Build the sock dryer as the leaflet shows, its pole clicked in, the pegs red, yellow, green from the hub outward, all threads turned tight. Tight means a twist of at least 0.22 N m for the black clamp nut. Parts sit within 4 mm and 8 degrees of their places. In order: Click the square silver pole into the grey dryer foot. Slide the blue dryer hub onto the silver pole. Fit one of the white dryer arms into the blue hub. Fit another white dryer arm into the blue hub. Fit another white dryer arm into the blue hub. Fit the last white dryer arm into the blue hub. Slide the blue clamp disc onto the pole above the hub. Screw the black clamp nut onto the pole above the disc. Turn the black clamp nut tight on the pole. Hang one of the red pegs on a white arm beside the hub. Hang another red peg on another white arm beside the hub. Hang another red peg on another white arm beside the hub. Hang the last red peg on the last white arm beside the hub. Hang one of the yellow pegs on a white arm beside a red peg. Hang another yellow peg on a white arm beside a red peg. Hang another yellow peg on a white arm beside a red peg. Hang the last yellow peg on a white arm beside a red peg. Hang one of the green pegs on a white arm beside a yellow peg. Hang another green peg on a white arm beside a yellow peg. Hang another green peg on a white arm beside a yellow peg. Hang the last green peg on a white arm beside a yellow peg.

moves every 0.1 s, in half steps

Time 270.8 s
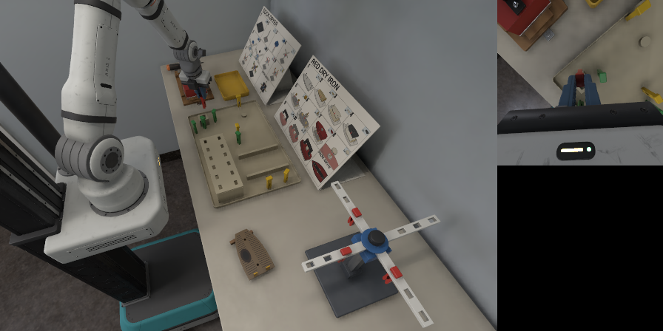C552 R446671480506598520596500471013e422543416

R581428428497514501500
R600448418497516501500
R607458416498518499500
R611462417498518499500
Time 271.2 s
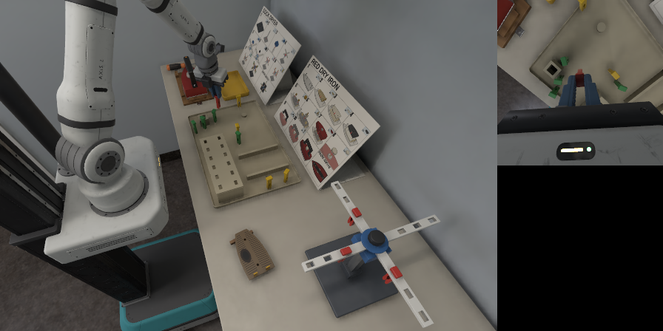C552 R466660463507598519592501460013e428534401

R612464418498518499500
R612464418498518499500
R610464413498518499500
R604466406498518499500
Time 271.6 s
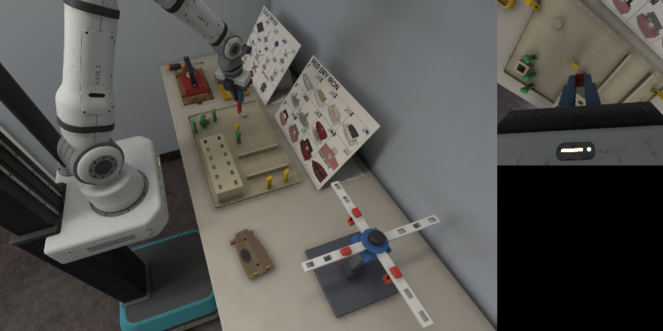C552 R488653445509598517586501449013e434531390

R599466401498520499500
R592466396498520499500
R587466392498518499500
R581466386498518499500
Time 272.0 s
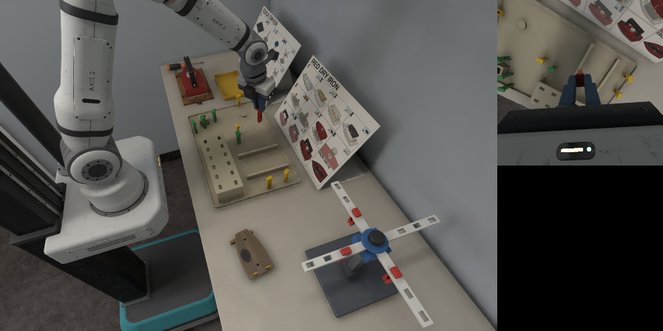C552 R506646423511598515579501438013e438529379

R576466382498518499500
R570464380498518499500
R567462379498518499500
R565464376498518499500
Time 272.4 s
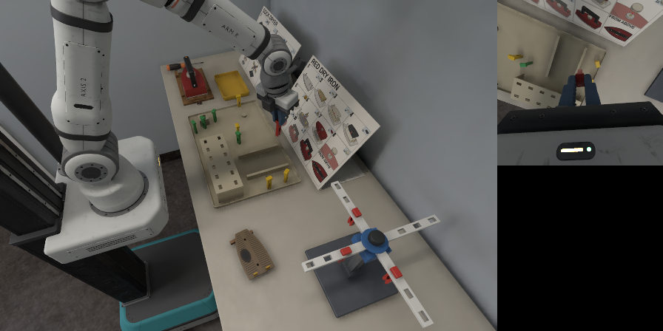C552 R519638398513598513570501429013e439528369

R567466377498518499500
R575472380498520499500
R582476382499520497500
R587482386499518497500
